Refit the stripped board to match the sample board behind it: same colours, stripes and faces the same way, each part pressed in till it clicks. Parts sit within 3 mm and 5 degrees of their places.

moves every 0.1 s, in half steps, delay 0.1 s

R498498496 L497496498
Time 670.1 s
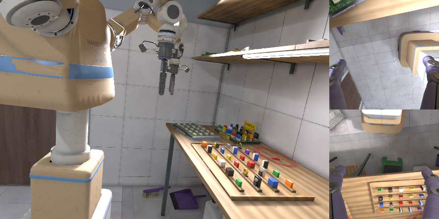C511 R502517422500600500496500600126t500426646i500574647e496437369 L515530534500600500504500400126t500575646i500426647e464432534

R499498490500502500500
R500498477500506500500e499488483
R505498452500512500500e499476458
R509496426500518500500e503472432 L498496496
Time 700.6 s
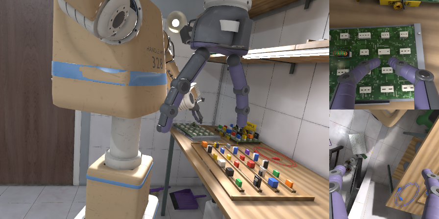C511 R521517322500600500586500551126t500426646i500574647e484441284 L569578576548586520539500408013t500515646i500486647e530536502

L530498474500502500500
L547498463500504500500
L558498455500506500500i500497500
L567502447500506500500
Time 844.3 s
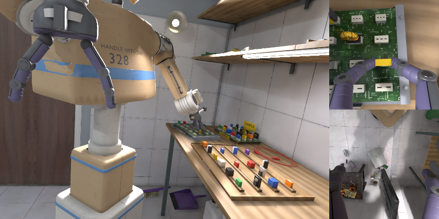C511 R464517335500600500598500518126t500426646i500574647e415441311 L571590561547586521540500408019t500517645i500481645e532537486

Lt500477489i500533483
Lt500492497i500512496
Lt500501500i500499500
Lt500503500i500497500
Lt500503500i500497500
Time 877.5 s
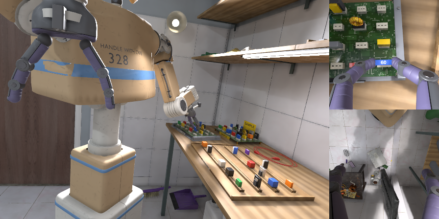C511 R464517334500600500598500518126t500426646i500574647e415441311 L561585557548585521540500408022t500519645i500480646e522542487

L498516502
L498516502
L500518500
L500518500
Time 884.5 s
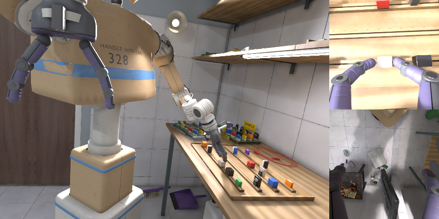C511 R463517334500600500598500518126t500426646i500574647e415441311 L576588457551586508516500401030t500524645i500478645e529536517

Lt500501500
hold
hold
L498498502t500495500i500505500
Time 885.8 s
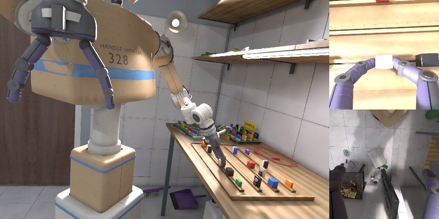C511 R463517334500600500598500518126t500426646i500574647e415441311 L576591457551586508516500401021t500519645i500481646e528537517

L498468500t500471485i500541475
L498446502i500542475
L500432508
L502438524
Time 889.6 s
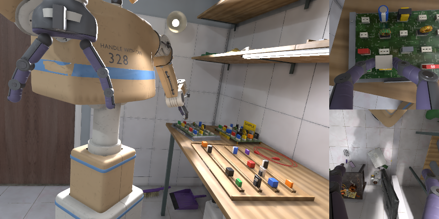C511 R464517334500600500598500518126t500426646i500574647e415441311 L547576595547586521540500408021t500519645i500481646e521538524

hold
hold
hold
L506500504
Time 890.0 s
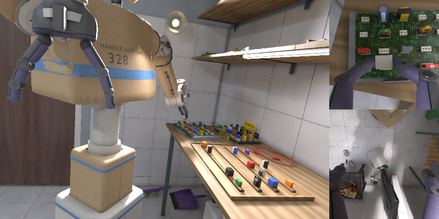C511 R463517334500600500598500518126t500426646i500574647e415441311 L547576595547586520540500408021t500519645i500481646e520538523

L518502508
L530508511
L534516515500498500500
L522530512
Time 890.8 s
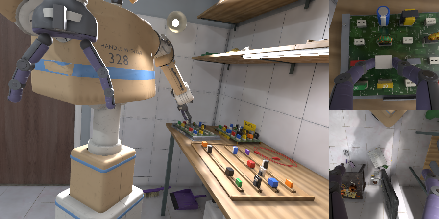C511 R464517335500600500598500518126t500426646i500574647e415441311 L554585598547586520540500408021t500519645i500481646e532531524

L498516500
L498514500
L500518500
L500518500
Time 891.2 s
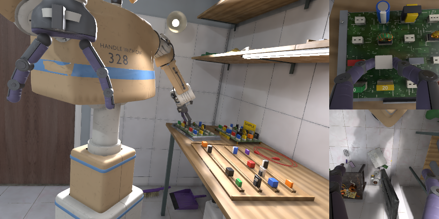C511 R463517334500600500598500518126t500426646i500574647e415441311 L554588598548585521540500408021t500518645i500481646e533530524

L502518500
hold
L500510500
L498502500
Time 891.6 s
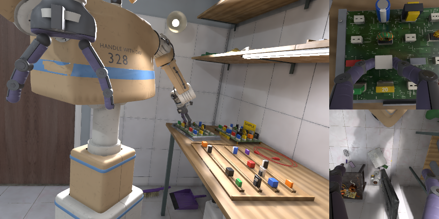C511 R463517334500600500598500518126t500426646i500574647e415441311 L554589598547585521540500409021t500518645i500481646e534530524

L496494500
L496494500
Lt500471485i500543474
hold
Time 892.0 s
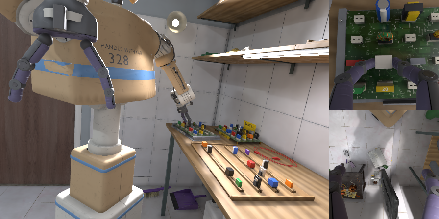C511 R464517335500600500598500518126t500426646i500574647e415441311 L554589598547586521540500409021t500519645i500481646e533530524

hold
L498500500
L500504500
L498502498
L498498498t500477490i500534483
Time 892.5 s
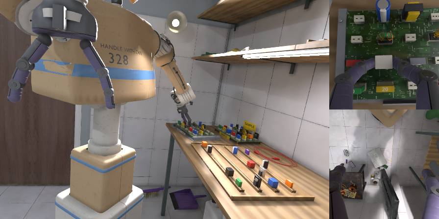C511 R463517334500600500598500518126t500426646i500574647e415441311 L554589598547586521540500409021t500518645i500481646e534530524

Lt500492497i500513496
L498498500t500501500i500499500
Lt500503500i500497500
Lt500504500i500496500
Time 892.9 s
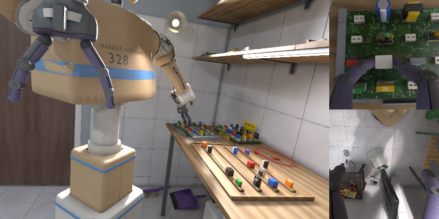C511 R464517335500600500598500518126t500426646i500574647e415441311 L554589598547586521541500409023t500520645i500480646e534530524

Li500498500
Lt500501500
Li500499500
L498494500
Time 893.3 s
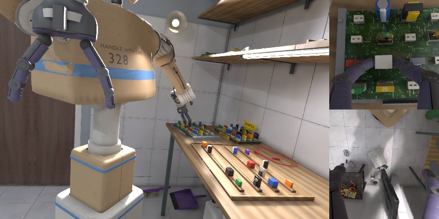C511 R464517335500600500598500518126t500426646i500574647e415441311 L554589598547586521540500409029t500523645i500477646e534530524

L498484500
L496470498t500503500i500496500
L498450494t500504500
L502438488
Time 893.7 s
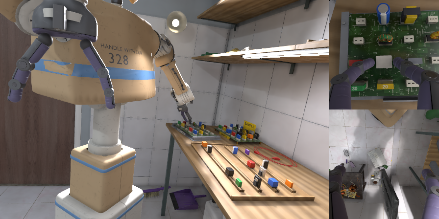C511 R464517335500600500598500518126t500426646i500574647e415441311 L554585598547586521541500409033t500524645i500475646e532531523

L509450466500502500500t500502501
L517470440500504498500t500501501
L526484415500506498500e459538453
L532492401t500501500e453538447
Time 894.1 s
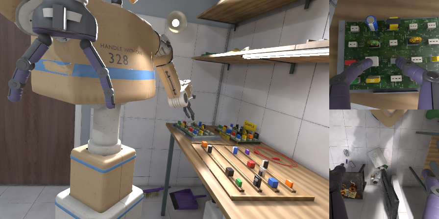C511 R463517335500600500598500518126t500426646i500574647e415441311 L557576589547586521539501408038t500527646i500473646e525538519

L532498391498506498500e451536435
L530496389498508498500e451530433
L530496387e445524439
L530496391498506498500e443520453
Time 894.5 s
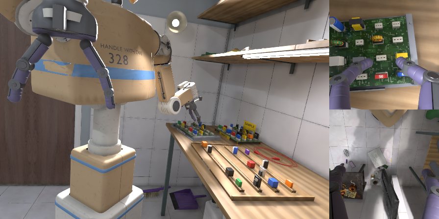C511 R464517334500600500598500518126t500426646i500574647e415441311 L564576566548586519536501407039t500528646i500473646e514545507

L528496393498506498500e441516467
L528496393498506498500e438510483
L526496391498506498500e436506503
L524496390498506498500e437500529
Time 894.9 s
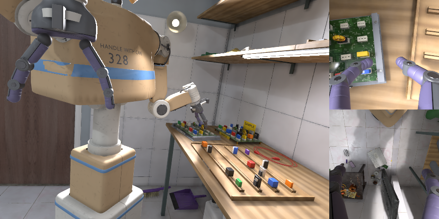C511 R463517334500600500598500518126t500426646i500574647e415441311 L570576543548586517533501405039t500528646i500473646e501549500

L522496390498506498500
L522496390498508498500
L518496390498508498500
L516496384498508498500
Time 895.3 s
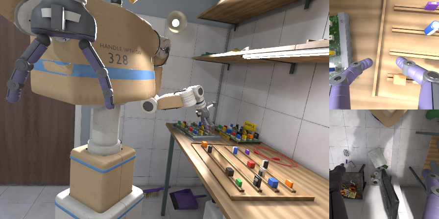C511 R463517334500600500598500518126t500426646i500574647e415441311 L575576520549586516529501404039t500528646i500473646e489547515

L510500386496508500500
L506500384496508502500
L506498384
L504498388498506500500
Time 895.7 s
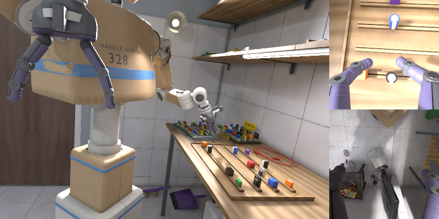C511 R464517334500600500598500518126t500426646i500574647e415441311 L577577496550586514525501403039t500528646i500473646e508533539

L502498388498508500500
L502498386496508500500
L502500386496508500500
L502502386498506500500
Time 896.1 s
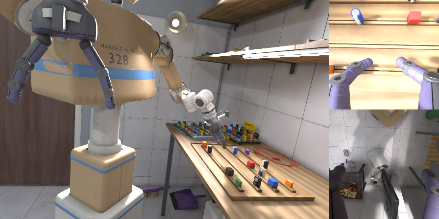C511 R463517334500600500598500518126t500426646i500574647e415441311 L578578473550586512521501402039t500528646i500473646e526532530

L500502386498506500500
L500502392498506500500
L498502406498506500500
L497500424
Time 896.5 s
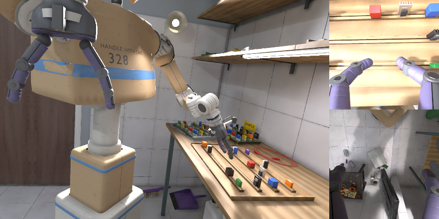C511 R463517334500600500598500518126t500426646i500574647e415441311 L578579449551586510518501402039t500528646i500473646e534535511

L497498448498504500500
L499498468
L500498486
hold
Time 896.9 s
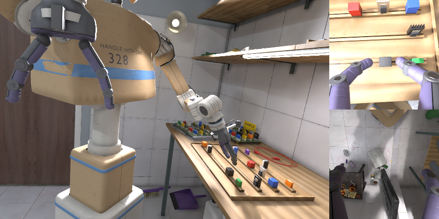C511 R463517334500600500598500518126t500426646i500574647e415441311 L578580439551586508515501401039t500528646i500473646e535535500

hold
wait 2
L500498504
L500500506
hold
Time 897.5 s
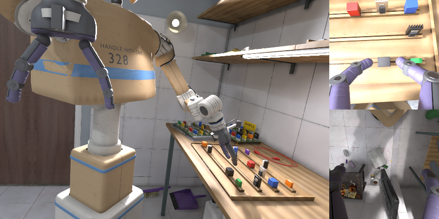C511 R463517334500600500598500518126t500426646i500574647e415441311 L578580439551586508515500401039t500528646i500473646e535535499

hold
hold
L500508502t500498500i500503500
L500520502t500492498i500511497
L498536502t500496499i500505499
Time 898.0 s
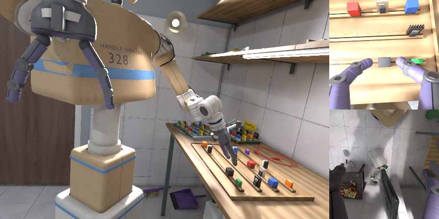C511 R463517334500600500598500518126t500426646i500574647e415441311 L578581439551586508515500401038t500528646i500473646e535536499

L498546504t500501501i500498501
L500542504t500504501
L500524502
L498510502
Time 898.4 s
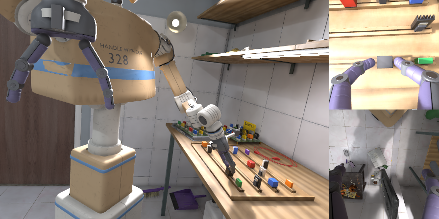C511 R463517334500600500598500518126t500426646i500574647e415441311 L578590439551586508516500401033t500526646i500476646e532538499

hold
hold
Lt500494500i500505500
Lt500490500
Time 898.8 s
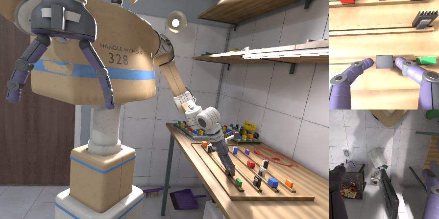C511 R463517334500600500598500518126t500426646i500574647e415441311 L578591439551586508515500401036t500527646i500474647e531538499

Lt500495500i500505500
Lt500495500i500505500
Lt500495498i500510497
Lt500482493i500526489
Lt500472486i500540477
Lt500472485i500541476
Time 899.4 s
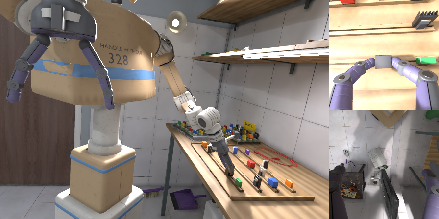C511 R463517334500600500598500518126t500426646i500574647e415441311 L578591439551586508515500401022t500519646i500480646e531538499

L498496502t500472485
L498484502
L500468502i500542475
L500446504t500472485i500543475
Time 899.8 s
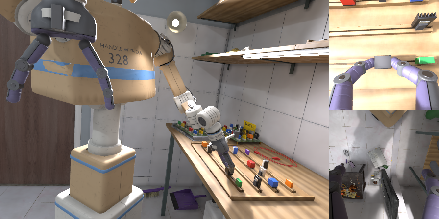C511 R463517334500600500598500518126t500426646i500574647e415441311 L578589439551586508515500401021t500517645i500480646e532538499

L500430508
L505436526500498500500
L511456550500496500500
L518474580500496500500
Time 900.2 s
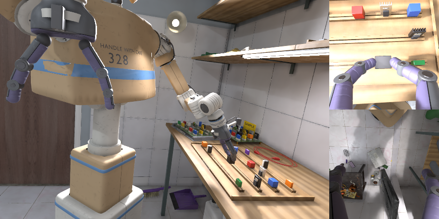C511 R463517334500600500598500518126t500426646i500574647e415441311 L579577442551586508516500401021t500517645i500480646e536535502

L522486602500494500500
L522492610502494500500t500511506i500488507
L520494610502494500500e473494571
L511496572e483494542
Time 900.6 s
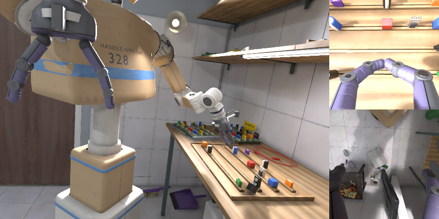C511 R463517334500600500598500518126t500426646i500574647e415441311 L584574463550586510519500402000t500509643i500494643e532534516

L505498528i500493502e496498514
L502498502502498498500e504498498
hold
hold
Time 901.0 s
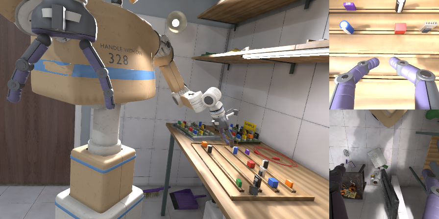C511 R463517334500600500598500518126t500426646i500574647e415441311 L585574469551586511521500402016t500517646i500484647e530534522

L500498490t500502500i500498500
L501498474t500514500i500486500
L503502448500502500500
L505504426
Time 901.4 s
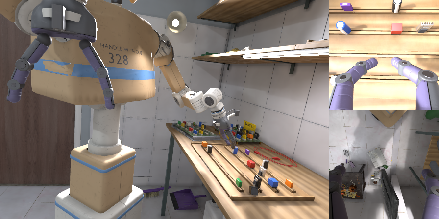C511 R463517334500600500598500518126t500426646i500574647e415441311 L585574465551585511521500402029t500524646i500478647e531534520

L508504408500504500500
L508504400
L508506394498504500500
L508506396
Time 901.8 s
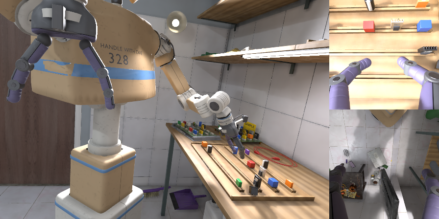C511 R463517334500600500598500518126t500426646i500574647e415441311 L588576445551585511519501402044t500531646i500470647e536534504

L508504398498504500500
L508504400498504500500
L506504412498504500500
L505502430
